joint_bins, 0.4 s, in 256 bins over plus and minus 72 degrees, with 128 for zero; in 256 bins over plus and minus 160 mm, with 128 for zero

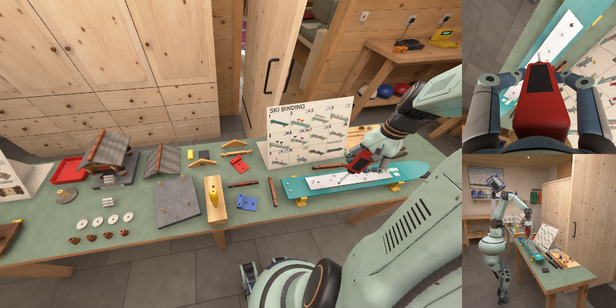R joints 45 11 109 6 55 -56, 305 -303 208, -1 -1 -100, 99 15 -1, 35, tips 0 -28 145, 19 20 144, -16 13 145. Torso joints 283. Base. Head -9 52. Camera 48 198 678, 61 -9 -78, -15 -99 0

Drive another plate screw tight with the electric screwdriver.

128 128 127 128 129 122 33 129 128 128 132 123 132 133 134 125 128 128 128 128 128 128
